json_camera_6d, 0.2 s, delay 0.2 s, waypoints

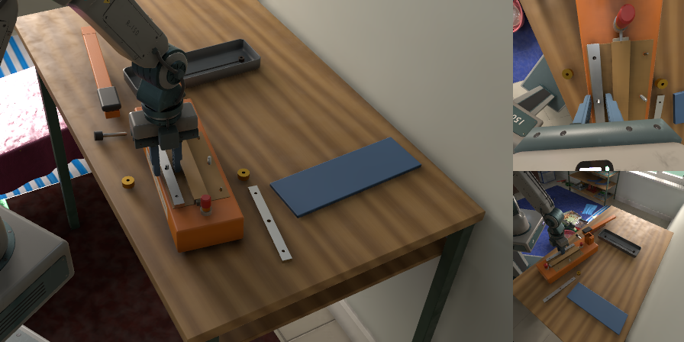R -164 -9 1237, -4 73 68, 94 -19 27, 26. Base. Camera 909, 4 -74 -68
{"arm": {"position": [-0.164, -0.009, 1.237], "rotation": [-0.327, -0.653, 0.683, 0.944, -0.193, 0.267], "gripper": 0.026}, "base": [0.000, 0.000, 0.000]}

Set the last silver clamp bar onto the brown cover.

{"arm": {"position": [-0.164, -0.012, 1.234], "rotation": [-0.316, -0.656, 0.686, 0.948, -0.190, 0.256], "gripper": 0.026}, "base": [0.000, 0.000, -0.001]}
